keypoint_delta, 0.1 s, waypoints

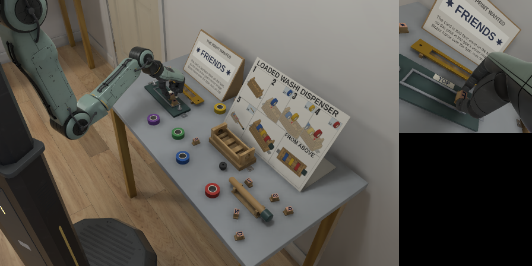R -108 938 1223, -1 100 2, 86 0 50, 5, tips 20 39 149, 21 73 150, 8 54 76, -13 51 68. Base. Camera 996, 1 69 73, 100 -1 0

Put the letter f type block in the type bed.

R501511500504500503496500497t501511497i501489497m500500500r500499500 B501500500
